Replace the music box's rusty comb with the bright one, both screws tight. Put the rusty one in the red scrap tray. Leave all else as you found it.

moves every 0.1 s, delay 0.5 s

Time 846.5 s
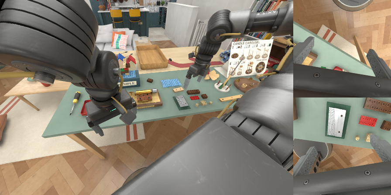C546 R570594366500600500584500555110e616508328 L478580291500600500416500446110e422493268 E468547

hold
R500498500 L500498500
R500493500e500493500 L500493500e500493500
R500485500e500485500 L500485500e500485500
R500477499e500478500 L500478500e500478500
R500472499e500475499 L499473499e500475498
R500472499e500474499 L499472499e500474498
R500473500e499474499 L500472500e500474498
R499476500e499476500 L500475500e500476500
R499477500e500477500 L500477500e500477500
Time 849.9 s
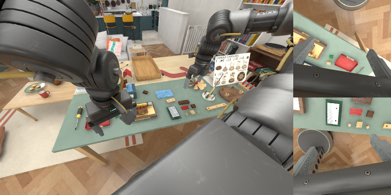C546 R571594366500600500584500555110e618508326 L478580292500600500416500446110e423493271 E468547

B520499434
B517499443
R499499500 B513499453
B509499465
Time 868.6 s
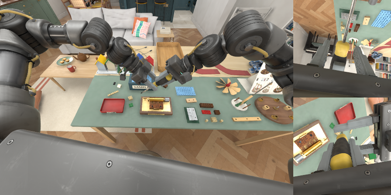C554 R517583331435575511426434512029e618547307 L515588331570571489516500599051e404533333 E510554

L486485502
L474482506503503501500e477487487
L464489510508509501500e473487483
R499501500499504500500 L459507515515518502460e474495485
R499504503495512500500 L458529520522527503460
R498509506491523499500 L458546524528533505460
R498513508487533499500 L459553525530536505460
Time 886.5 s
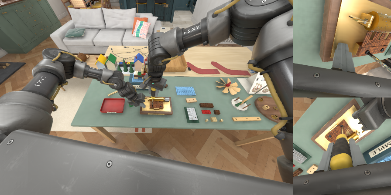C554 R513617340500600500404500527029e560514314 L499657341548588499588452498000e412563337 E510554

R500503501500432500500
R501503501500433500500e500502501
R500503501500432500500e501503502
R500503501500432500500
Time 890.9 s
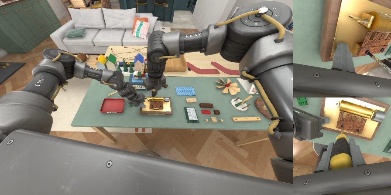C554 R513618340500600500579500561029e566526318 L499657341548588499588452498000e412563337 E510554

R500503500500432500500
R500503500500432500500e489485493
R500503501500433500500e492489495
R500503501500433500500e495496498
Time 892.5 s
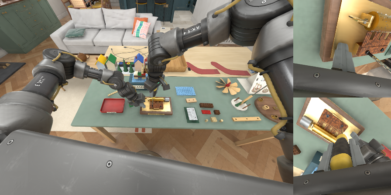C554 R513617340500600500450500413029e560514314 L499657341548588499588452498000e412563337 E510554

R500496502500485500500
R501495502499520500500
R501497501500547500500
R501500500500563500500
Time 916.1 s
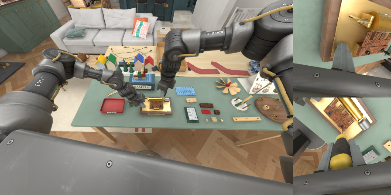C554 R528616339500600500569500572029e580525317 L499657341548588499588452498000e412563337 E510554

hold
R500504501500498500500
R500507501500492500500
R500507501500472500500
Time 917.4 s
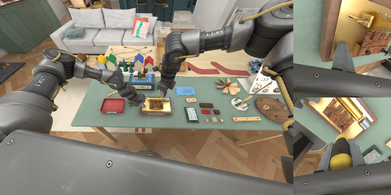C554 R528618339500600500536500593029e578521316 L499657341548588499588452498000e412563337 E510554

R500503501500432500500e489487495
R501503501500432500500
R501503501500432500500e494493497
R500503501500433500500
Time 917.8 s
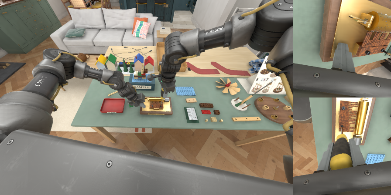C554 R528618339500600500451500587029e575516315 L499657341548588499588452498000e412563337 E510554

R500503501500433500500e499501501
R501503501500433500500e500501501
R501503501500433500500e503503501
R501503501500433500500
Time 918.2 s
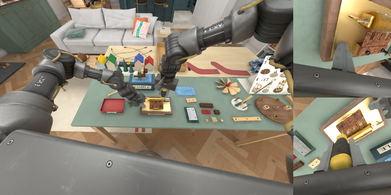C554 R528617339500600500400500506029e572511313 L499657341548588499587452498000e412563337 E510554

R501503501500433500500e500501500
R501503501500432500500e502502501
R500503501500433500500e502502501
R500502501500436500500e500502501
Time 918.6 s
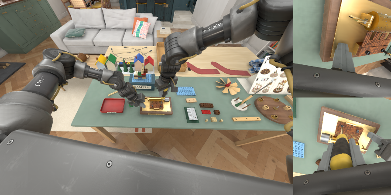C554 R528618339500600500424500435029e571511313 L499657341548588499588452498000e412563337 E510554

R500499501500458500500
R500496501500484500500e505501500
R501495501500520500500
R501497501500547500500
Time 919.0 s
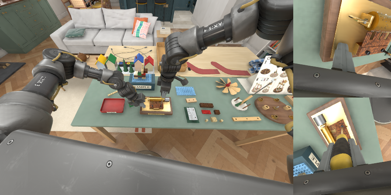C554 R528617339500600500503500400029e571510313 L499657341548588499587452498000e412563337 E510554

R501500501500563500500
R500501501500567500500
R500501501500568500500
R500500501500567500500
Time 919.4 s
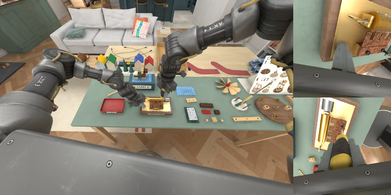C554 R528616339500600500546500411029e573511313 L499657341548587499587452498000e412563337 E510554

R500501501500567500500e506512504
R500501501500567500500
R501501500500567500500e504507502
R500500500500567500500
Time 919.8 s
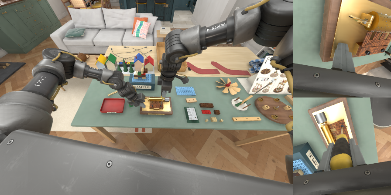C554 R528616339500600500467500406029e576517315 L499656341548588499588452498000e412563337 E510554

R500500501500566500500
R500500501500567500500e505512503
R500501501500567500500e502504501
R500500501500567500500e500501500
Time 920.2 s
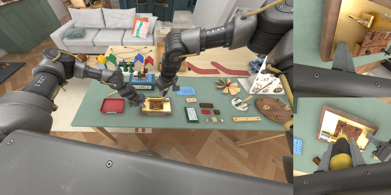C554 R528616339500600500406500467029e579521316 L499657341548588499588452498000e412563337 E510554

R500500501499568500500e500500500
R500500501499567500500e501500500
R500500501500567500500e501500500
R500501501500567500500e500500500
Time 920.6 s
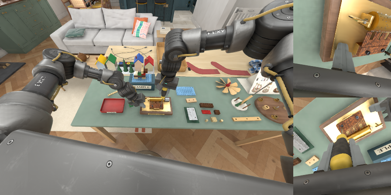C554 R528616339500600500414500552029e580525317 L499657341548588499588452498000e412563337 E510554

R500501501500567500500e502502500
R501500501500568500500e501497499
R501500501500568500500e501500500
R500500501500563500500
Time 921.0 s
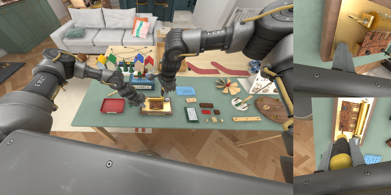C554 R528616339500600500487500599029e580525317 L499657341548588499588452498000e412563337 E510554

R500501501500543500500
hold
hold
hold
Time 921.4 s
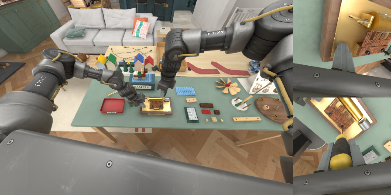C554 R528616339500600500569500572029e580524317 L499657341548588499588452498000e412563337 E510554

R500504501500498501500
R500507501500492500500
R500506501500472500500e497496499
R500503501500451500500e495490498
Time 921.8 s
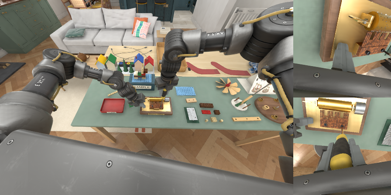C554 R528616339500600500595500531029e581527318 L499657341548588499588452498000e412563337 E510554

R500503501500437500500
R500503501500433500500
R500503501500432500500e493487497
R500503501500432500500
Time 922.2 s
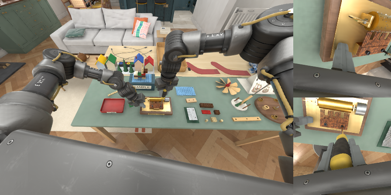C554 R528618339500600500590500544029e580527318 L499657341548588499588452498000e412563337 E510554

R500503500500433500500
R500503500500432500500e491486496
R500503501500432500500
R500503501500432500500
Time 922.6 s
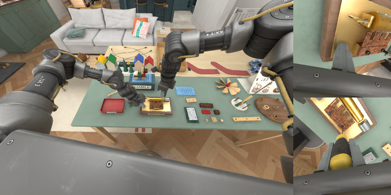C554 R528618339500600500526500597029e579522317 L499657341548588499588452498000e412563337 E510554

R500503501500433500500e490487495
R501503501500432500500
R501503501500432500500
R500503501500432500500e495495498
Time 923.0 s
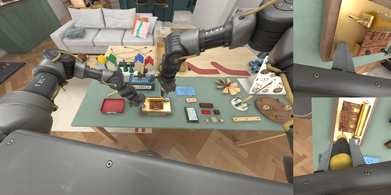C554 R528618339500600500442500581029e575516315 L499657341548588499588452498000e412563337 E510554

R500503501500433500500e498499500
R500503501500432500500e500502501
R501503501500432500500
R501503501500432501500e500500500
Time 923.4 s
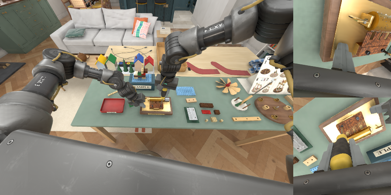C554 R528617339500600500400500496029e572511313 L499657341548588499588452498000e412563337 E510554

R501503501500433500500e503502501
R500503501500433500500
R500503501500433500500e501502501
R500502501500436500500
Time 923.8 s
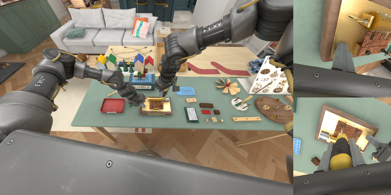C554 R528617339501600500432500426029e571510313 L499657341548588499588452498000e412563337 E510554

R500499501500456500500
R501496501500484501500
R500495501500521500500
R500497501500548500500
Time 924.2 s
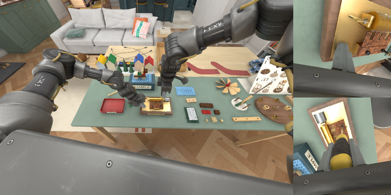C554 R528617339500600500513500401029e571510313 L499657341548588499588452498000e412563337 E510554

R500500501500563500500
R501501501500567500500
R501501500500567500500
R500501500500567500500
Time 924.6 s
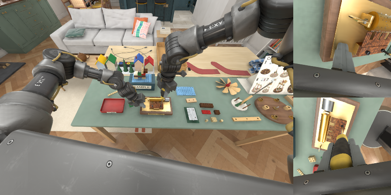C554 R528616339500600500540500408029e571509312 L499657341548588499587452498000e412563337 E510554

R500500501500567500500
R500500501500567500500e505513504
R500500501500568500500
R500501500500567500500e504508502
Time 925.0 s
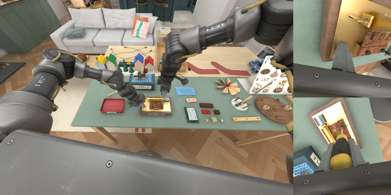C554 R528616339500600500457500410029e575515314 L499657341548588499588452498000e412563337 E510554

R500501501500568500500
R500500501500567500500e504509502
R500500501500567500500
R500500501500567500500e503505501
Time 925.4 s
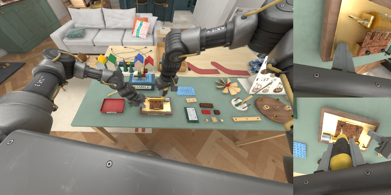C554 R528616339500600500403500476029e578520316 L499657341548588499588452498000e412563337 E510554

R500501501499567500500e501503501
R500500501500568500500e501499500
R500501501500568500500e500499500
R500500501500566500500
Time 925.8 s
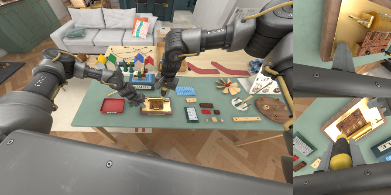C554 R528616339500600500421500562029e580524317 L499656341548588499588452498000e412563337 E510554

R500500501500567501500e500498499
R500500501500568501500
R501500501500567500500e502504501
R501500501499563500500e501500500
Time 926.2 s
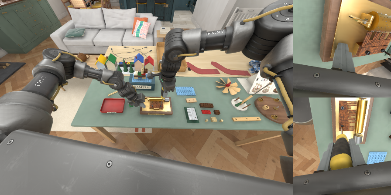C554 R528616339500600500499500600029e580525317 L499657341548588499588452498000e412563337 E510554

R501501501499542500500
hold
hold
R500500501500500500500
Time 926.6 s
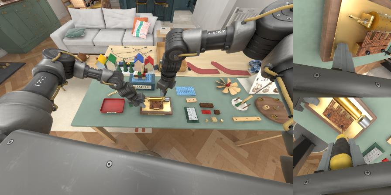C554 R528616339500600501577500564029e581526317 L499657341548588499588452498000e412563337 E510554

hold
hold
R500504501500498500500
R500507501500492500500
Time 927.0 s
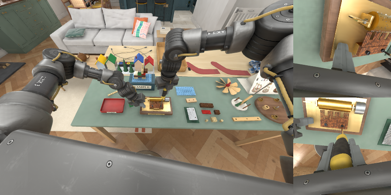C554 R528616339500600500595500531029e581525317 L499657341548588499588452498000e412563337 E510554

R500507501500472500500e498495499
R500503501500450500500e495490498
R500503501500437500500
R500503501500433500500e494488497
R500503501500433500500
R500503501500432500500e492485496
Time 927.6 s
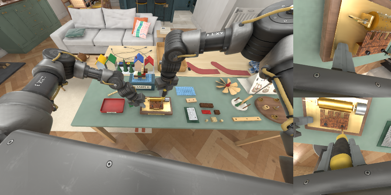C554 R528617339500600500590500544029e580525317 L499657341548588499588452498000e412563337 E510554

R500503501500433500500
R501503501500432500500
R500503500500432500500e491486495
R501503500500432500500
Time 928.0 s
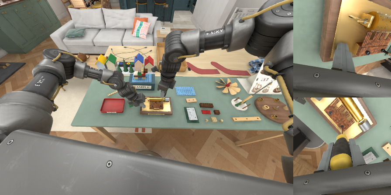C554 R528617339500600500526500597029e578520316 L499657341548588499588452498000e412563337 E510554

R500503501500433500500
R500503501500433500500
R501503501500433500500e494494498
R501503501500432500500e499498499
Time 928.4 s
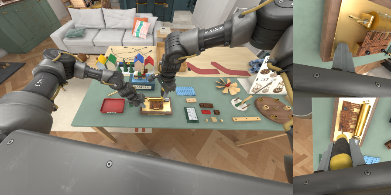C554 R528617339500600500442500581029e575515315 L499657341548588499588452498000e412563337 E510554

R501503501500432500500
R501503501500432500500e500501500
R501503501500432500500
R500503501500433500500e502504502
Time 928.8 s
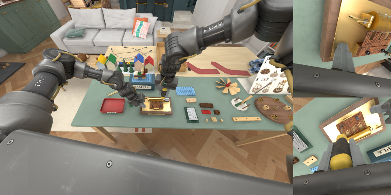C554 R528617339500600500400500507029e571511313 L499657341548588499587452498000e412563337 E510554

R500503501500433500500
R500503501500433500500e502502501
R501503501500432500500e501501500
R500502501500437500500e504504502
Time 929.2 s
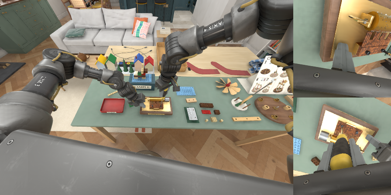C554 R528617339500600500432500427029e571510312 L499657341548588499588452498000e412563337 E510554

R501499501500457500500
R500496501500484500500
R501495501500520500500
R500497501500548500500
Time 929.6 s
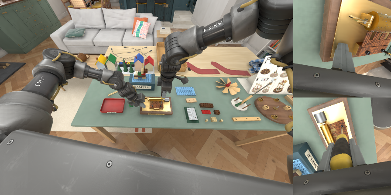C554 R528617339500600500524500403029e571510313 L499657341548588499588452498000e412563337 E510554

R500500501500564500500
R500501501500567500500
R500500501500566500500
R501500501500567500500
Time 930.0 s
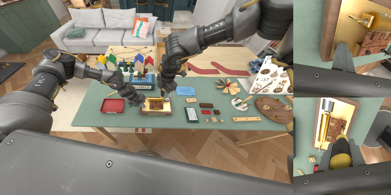C554 R528616339500600501541500409029e572510312 L499657341548588499588452498000e412563337 E510554

R500501501500567500500e508511503
R500501501500567500500
R500501500500567500500
R500500500500567500500e505508502
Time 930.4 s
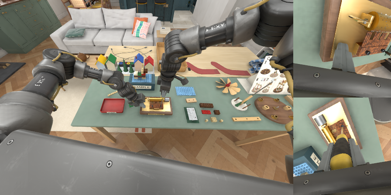C554 R528616339501600500457500410029e576516314 L499657341548588499588452498000e412563337 E510554

R500500501500568500500
R500500501500567500500
R500501501500566500500e505512503
R500501501500567500500e502504501
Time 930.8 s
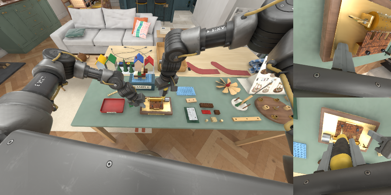C554 R528616339500600500403500476029e579521316 L499657341548588499588452498000e412563337 E510554

R500500501500568500500e501501500
R500500501500568500500e500497499
R500500501500567500500e501500500
R500500501500566500500e499499500
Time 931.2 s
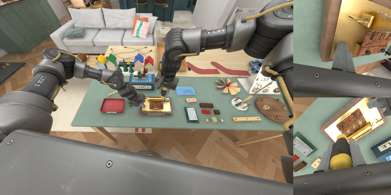C554 R528616339500600500421500561029e580525317 L499657341548588499588452498000e412563337 E510554

R500500501500567501500e501500500
R500500501500568501500e501500500
R501500501500568501500e499500500
R501501501499563500500
